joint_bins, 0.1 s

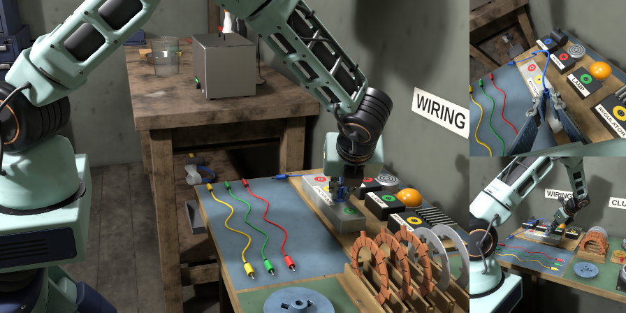R joints 31 46 20 95 37 46 -114, 594 17 74, 21 60 -78, 94 -33 -1, 10. Torso joints 341. Base. Camera 190 -764 516, 21 90 -39, 97 -23 -1

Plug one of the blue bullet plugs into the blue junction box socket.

128 129 128 128 128 128 128 0 128 128 128 128
